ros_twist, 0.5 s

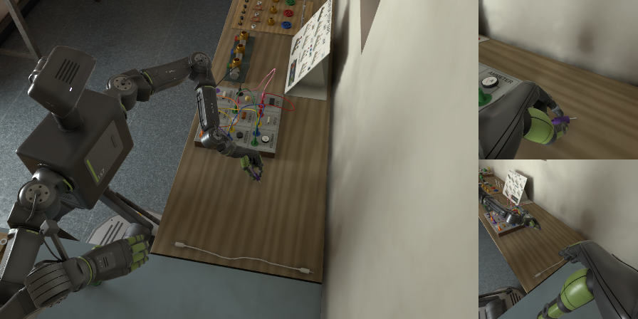R 323 -279 378, -31 38 -87, 77 64 1, 96, tips 15 -12 123, 21 106 124, 4 106 125, -13 107 122, -28 104 102. L 523 248 49, 53 -43 -73, -63 -77 0, 2, tips 15 -34 124, 16 -58 125, 7 -44 66, -10 -42 59, -21 -41 53. Base. Camera 698 -531 1247, -18 56 -81, 94 33 2

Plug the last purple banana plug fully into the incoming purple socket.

right_twist: {linear: {x: -0.001, y: 0.000, z: 0.000}, angular: {x: 0.00, y: 0.00, z: 0.00}}
right_gripper: {position: 0.096}
right_thumb: {thumb_x: 0.000, thumb_y: 0.000, thumb_z: 0.000}
right_index: {index_x: 0.000, index_y: 0.000, index_z: 0.000}
right_middle: {middle_x: 0.000, middle_y: 0.000, middle_z: 0.000}
right_ring: {ring_x: 0.000, ring_y: 0.000, ring_z: 0.000}
right_little: {little_x: 0.000, little_y: 0.000, little_z: 0.000}
left_twist: {linear: {x: -0.006, y: 0.005, z: 0.181}, angular: {x: 0.29, y: 0.25, z: -0.55}}
left_gripper: {position: 0.000}
left_thumb: {thumb_x: 0.000, thumb_y: -0.002, thumb_z: -0.001}
left_index: {index_x: 0.000, index_y: 0.000, index_z: 0.000}
left_middle: {middle_x: 0.000, middle_y: -0.002, middle_z: -0.003}
left_ring: {ring_x: 0.000, ring_y: -0.002, ring_z: -0.003}
left_little: {little_x: 0.000, little_y: 0.000, little_z: -0.003}
cmd_vel: {linear: {x: 0.000, y: 0.000}, angular: {z: 0.000}}
